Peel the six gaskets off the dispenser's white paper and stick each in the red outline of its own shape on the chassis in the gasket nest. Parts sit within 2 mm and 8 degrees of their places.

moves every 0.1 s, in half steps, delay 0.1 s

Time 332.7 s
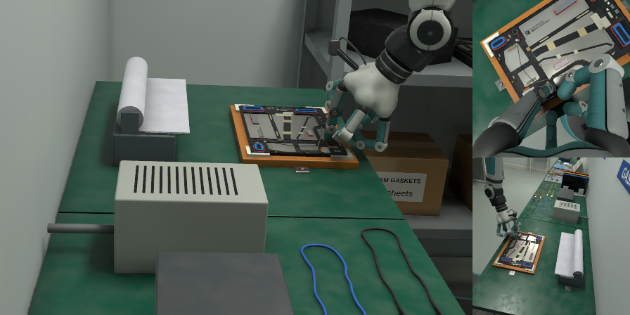C522 R548615571450584521586547519021t500499647i526492608m516522608r485522608l474492608e578460556

hold
hold
Rt500504498
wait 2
R501504503
hold
R501502503
hold
R501500503
R501498503
hold
R501496503
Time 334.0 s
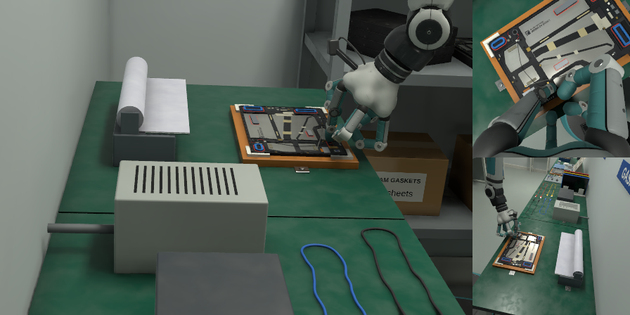C522 R548615571450584521586546519021t500502646i526492608m516522608r485522608l474492608e578460556

R502494501t500500499
Rt500498501
hold
Rt500497502
hold
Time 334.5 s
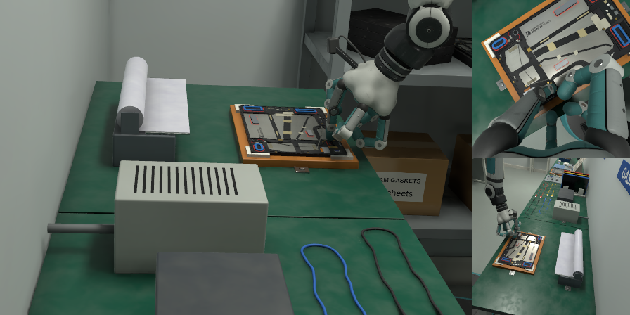C522 R548614570450584521587546519021t500501646i526492608m516522608r485522608l474492608e578459557

hold
hold
hold
hold
hold
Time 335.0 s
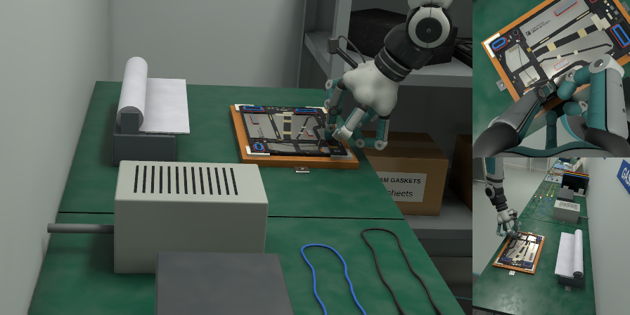C522 R548614571450584521587546519020t500500647i526492608m516522608r485522608l474492608e578459557

R501500503
R501502503
hold
hold
hold
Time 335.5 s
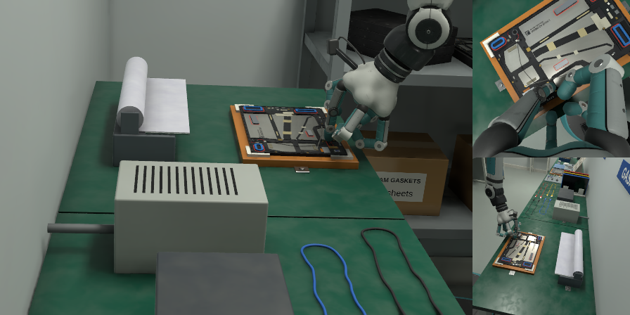C522 R548615571450584521587546519020t500500647i526492608m516522608r485522608l474492608e578460556

hold
R499498502
hold
R500498500
R500498500
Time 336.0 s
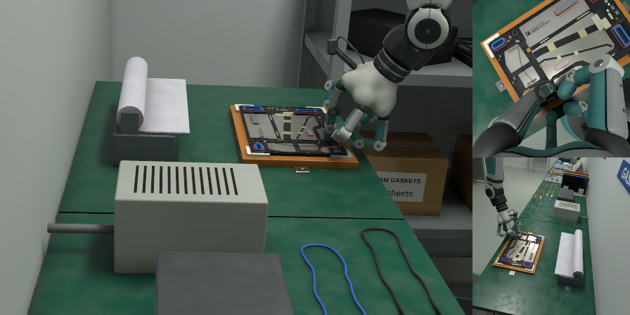C522 R547615571450584521587546519020t500500647i526492608m516522608r485522608l474492608e577460557

hold
R499498502
hold
hold
hold
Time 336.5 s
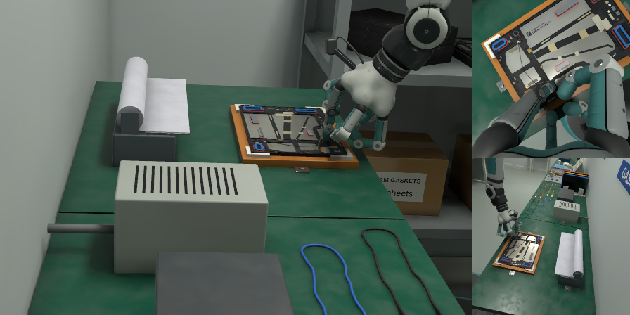C522 R547615570450584521587546519020t500500647i526492608m516522608r485522608l474492608e577460557

hold
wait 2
Rt500485505
hold
Rt500485504
Rt500494501
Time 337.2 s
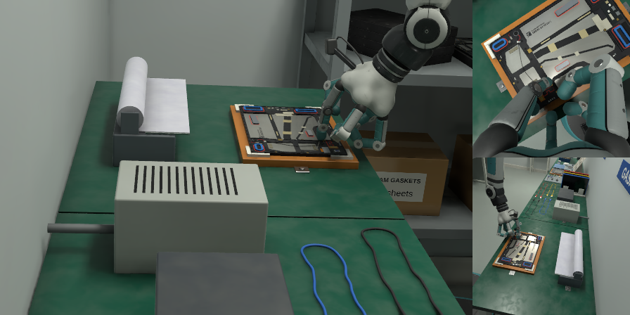C522 R547615570450584521587546519029t500487651i526492608m516522608r485522608l474492608e577460557

Rt500499499
Rt500503497
Rt500504497
Rt500505496
Rt500506496
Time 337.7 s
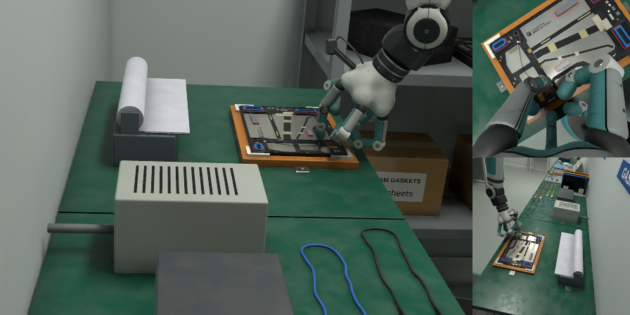C522 R547615570450584521587546519029t500487649i526492608m516522608r485522608l474492608e577460557

Rt500506496
Rt500506495
Rt500507495
Rt500507494
Rt500502498
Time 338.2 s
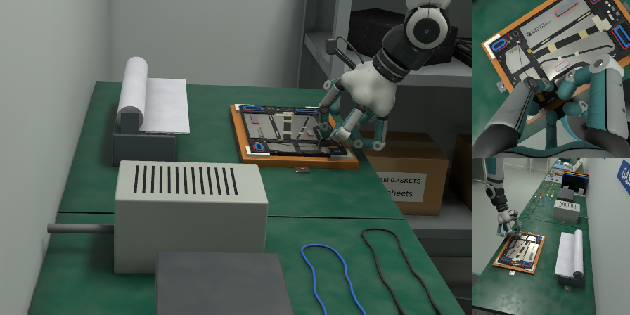C522 R547615570450584521587546519024t500495643i526492608m516522608r485522608l474492608e577460557

Rt500498502
Rt500496504
Rt500496504
hold
hold
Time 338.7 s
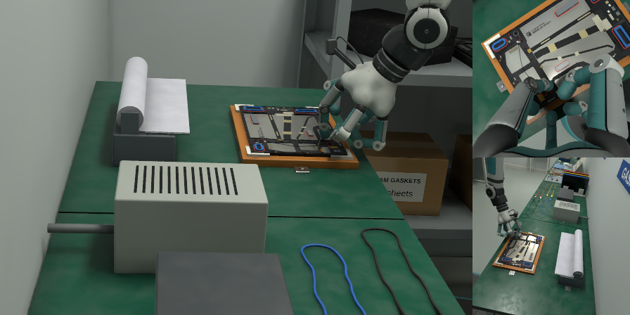C522 R547615570450584521587546519025t500492645i526492608m516522608r485522608l474492608e577460557

hold
hold
hold
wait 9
R503498503500498500500
R503498503503496499500
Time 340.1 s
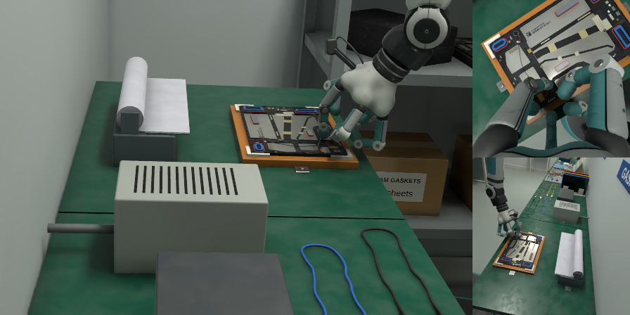C522 R547615570450584521587546519026t500492645i526492608m516522608r485522608l474492608e577460557

R503498505503494499500
R503498505503494499500
R504498506503492497500
R504498506503492497500
R504498506503492497500
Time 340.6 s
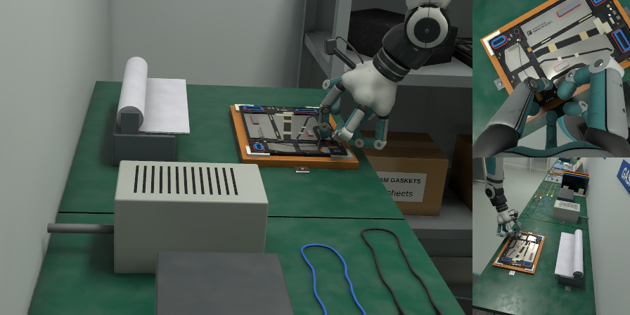C522 R547615571451585520586544525026t500492645i526492608m516522608r485522608l474492608e577460557

R504496506504492495500
R504496506504490495500
R503498505504490495500
R503498503504488495500
R503496503504488493500
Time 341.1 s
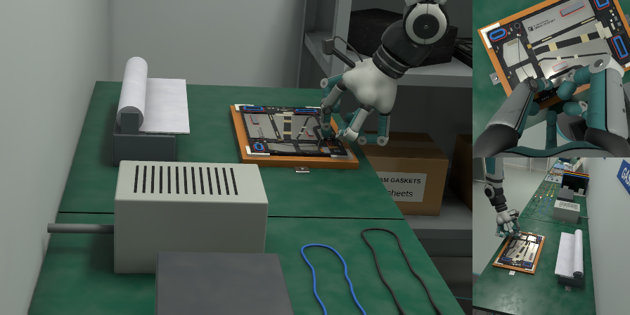C522 R548614572453586519586540533026t500492645i526492608m516522608r485522608l474492608e576459559

R504496506504488493500
R504498506504486493500
R503498505505486491500
R503496505506486489500
R503496503504484489500
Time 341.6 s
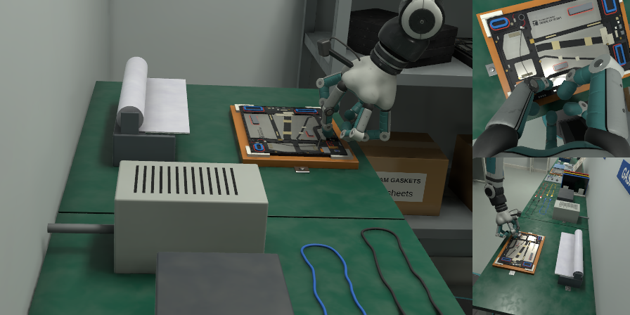C522 R549614573456588518583532546026t500492645i526492608m516522608r485522608l474492608e575457561

R503496503502482488500
R501496504502482488500
R501496504501482485500
R501498504499482483500
R501498503499482483500
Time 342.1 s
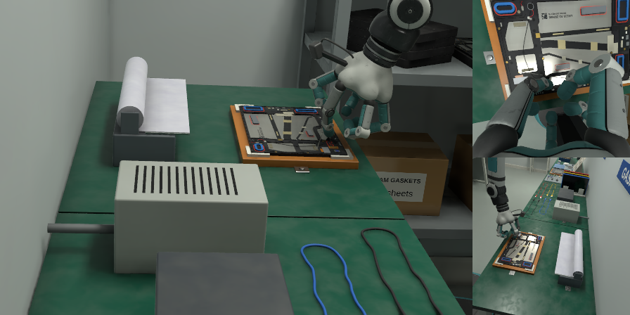C522 R549614573465593514578521559026t500492645i526492608m516522608r485522608l474492608e572454566

R499496502497484484500
R499496504495486484500
R499496504494486481500
R497498503494486481500
R497498503492486480500
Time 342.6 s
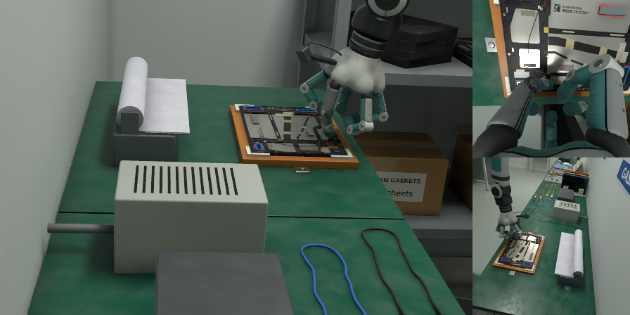C522 R549613573479597507571511570026t500492645i526492608m516522608r485522608l474492608e568451574

R497498503492488480500
R499498502492492485500
R499498502495496490500
R501498504496496492500
R502498507498496493500
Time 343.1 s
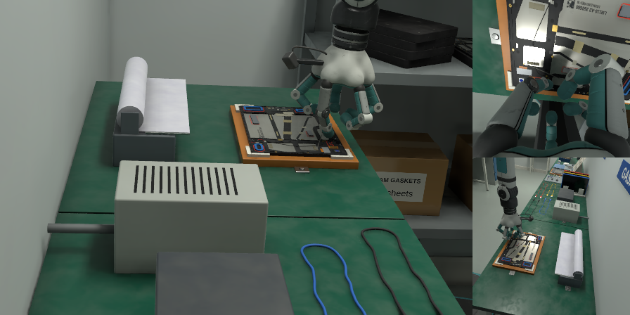C522 R548613573493600499565505576026t500492645i526492608m516522608r485522608l474492608e564450581

R503500505496496494500
R501500503494496494500
R499500502489494490500
R501500503485494489500
R505500504485494493500
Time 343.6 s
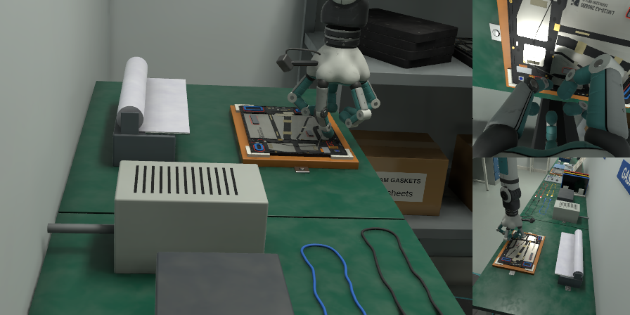C522 R548614574501600495562504579026t500492645i526492608m516522608r485522608l474492608e562450584

R505498504487496500500
R503498503490496505500
R501500503491496508500
R503500503491498508500
R503500503491500508500
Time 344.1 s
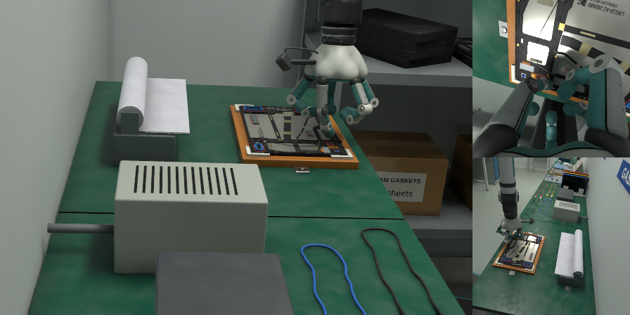C522 R548614574502599484559512580026t500492645i526492608m516522608r485522608l474492608e560451589

R503500505493498508500
hold
hold
R502498501497500501500
hold
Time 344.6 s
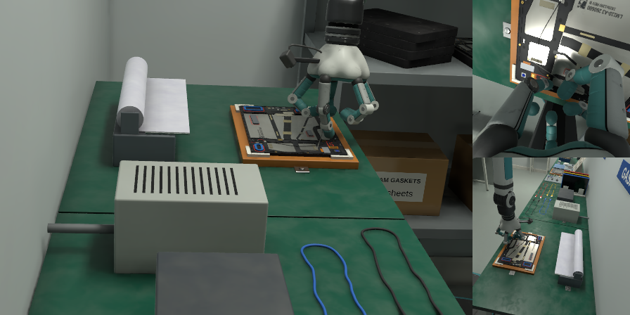C522 R548614574497598479557519580026t500492645i526492608m516522608r485522608l474492608e559451591

R501498503500500500500
hold
hold
hold
hold
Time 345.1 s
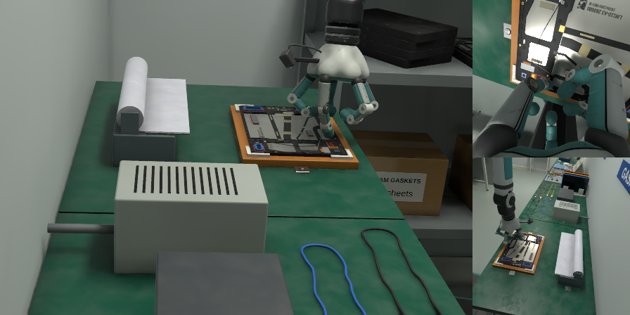C522 R548614574497598479557519580026t500492645i526492608m516522608r485522608l474492608e559451591

hold
hold
hold
hold
hold
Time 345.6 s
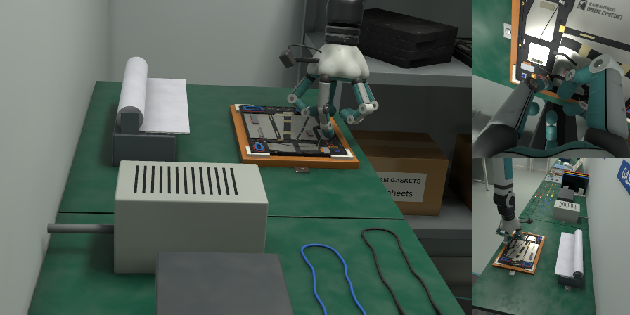C522 R548614574497598479557519580026t500492645i526492608m516522608r485522608l474492608e559451591

hold
R502498501497502497500
R501498503496502494500
R499498504496502494500
R499498502494502494500
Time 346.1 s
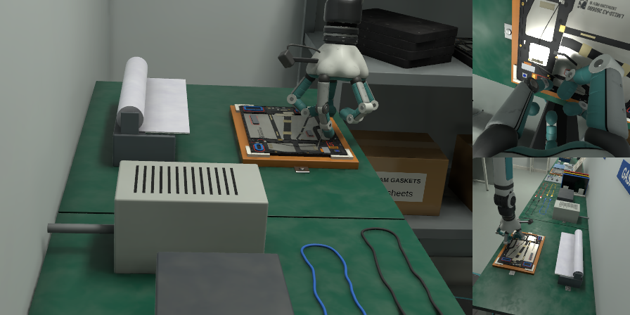C522 R548614574499597477558519579026t500492645i526492608m516522608r485522608l474492608e558451592

R502500501494502492500
R501500503494504492500
R501498503494504492500
R501498503492506491500
R499498502492506491500
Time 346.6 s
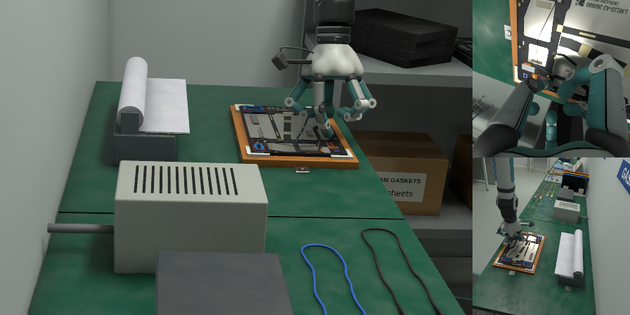C522 R548614574505596472562519576026t500492645i526492608m516522608r485522608l474492608e557453595

R499498502492508491500
R499498502492508491500
R501498503493510489500
R502498501496510492500
R502498501497510495500
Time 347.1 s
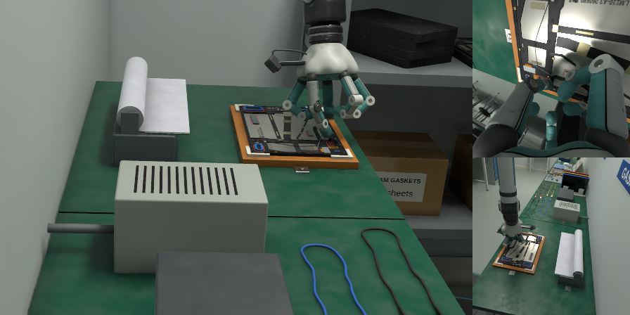C522 R547614574511593465569518570026t500492645i526492608m516522608r485522608l474492608e555455599

R502498501499512496500
R502498501501514496500
R503498499503514499500
R501498498503514499500
R503498499503512499500
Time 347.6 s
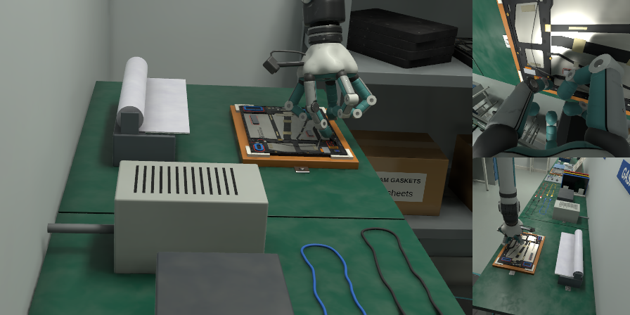C522 R547614574511593464577515562026t500492645i526492608m516522608r485522608l474492608e555455600

R503500499501512498500
R503500499501512498500
R502498501501512498500
R502498501502510501500
R502500501501508503500
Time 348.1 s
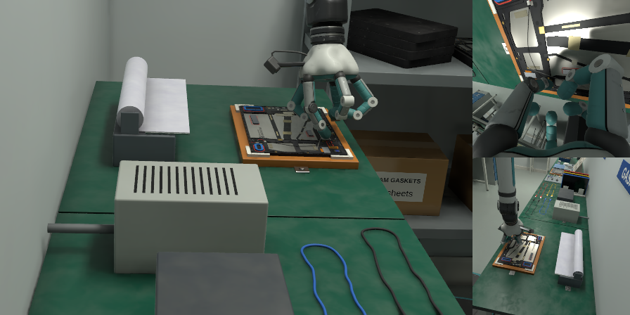C522 R547614573508593464584512553026t500492645i526492608m516522608r485522608l474492608e555454599

R502500501501506503500
R502498501501506503500
R502498501503504505500
R504498501503502505500
hold
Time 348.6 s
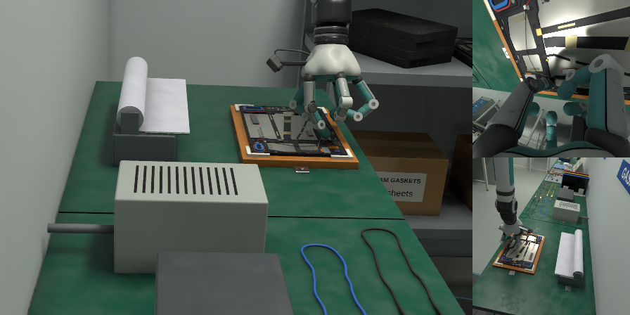C522 R547614573504594466587514548026t500492645i526492608m516522608r485522608l474492608e556454597

hold
hold
hold
hold
hold
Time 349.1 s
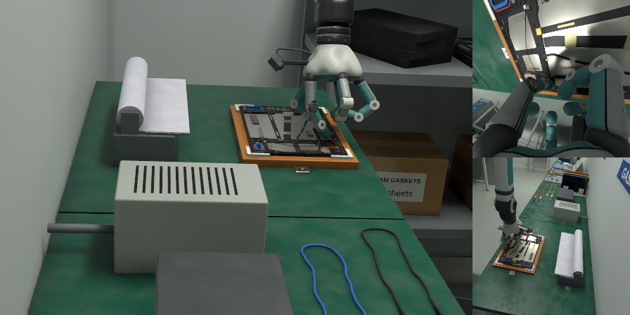C522 R547614573503594466587514548026t500492645i526492608m516522608r485522608l474492608e556454597

hold
hold
hold
R502500501502502501500
hold
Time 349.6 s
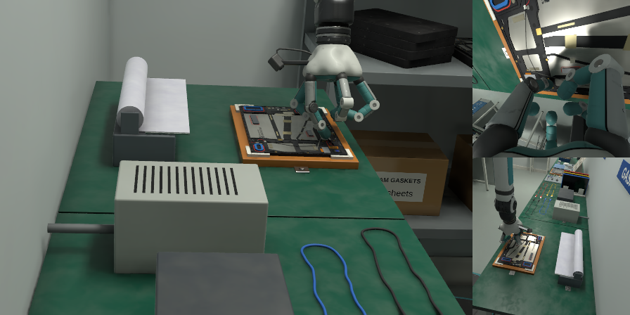C522 R547614573503594466587514548026t500492645i526492608m516522608r485522608l474492608e556454597

R502498501504504501500
R502498501506504502500
R503498499506504502500
R502498501506506502500
R500498500508506503500
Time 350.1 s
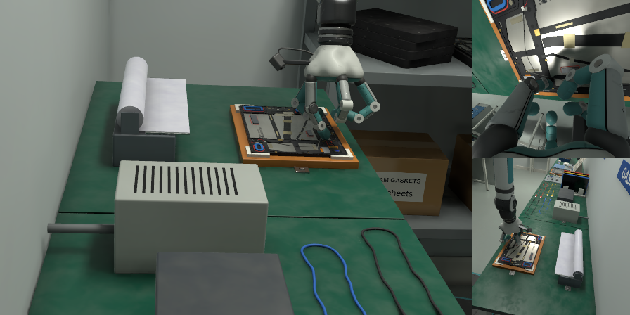C522 R547614572501595470588513545026t500492645i526492608m516522608r485522608l474492608e557453595

R502498501508506503500
R503498499508508503500
R504500501508510503500
R504500501506512502500
R504498501504512501500
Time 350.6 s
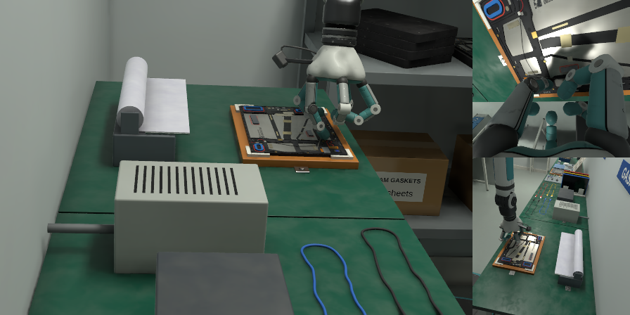C522 R547614572497597477591512540026t500492645i526492608m516522608r485522608l474492608e559452591

R504498501504514501500
R504498501504514501500
R504498501501514503500
R504498501499514502500
R504498501500514500500
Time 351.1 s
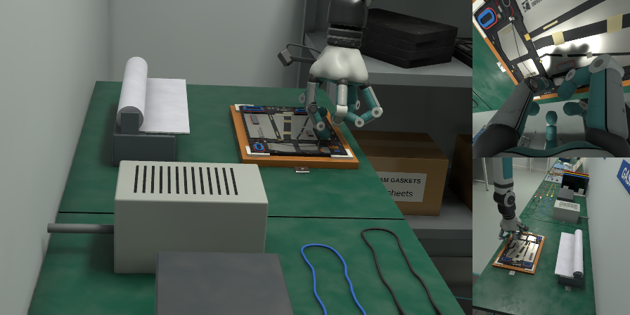C522 R547614572493598480595512528026t500492645i526492608m516522608r485522608l474492608e560451588

R504498501503514499500
R504498501500512500500
R504498501500510500500
R503498503500506500500
hold
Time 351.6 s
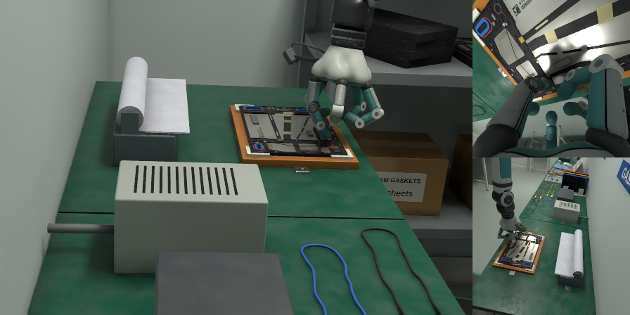C522 R548614572491598482598512517026t500492645i526492608m516522608r485522608l474492608e560451587

hold
hold
hold
hold
hold
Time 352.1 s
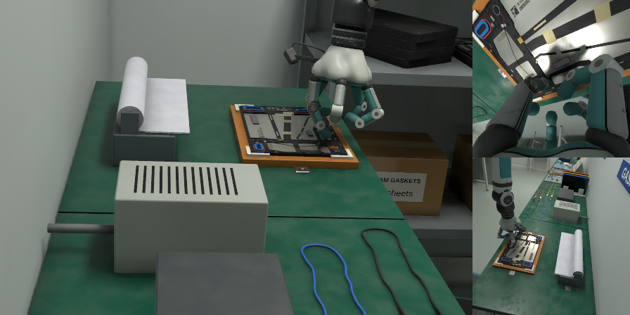C522 R548614572491598482598512516026t500492645i526492608m516522608r485522608l474492608e560451587

hold
hold
hold
hold
R501500503496498501500
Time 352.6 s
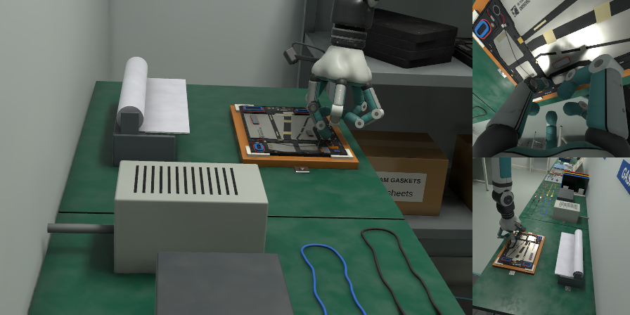C522 R548614572491598482598512516026t500492645i526492608m516522608r485522608l474492608e560451587

R501500503492496499500
R503498505490494499500
R501498504489492501500
R503498505487490500500
R503498505487490500500
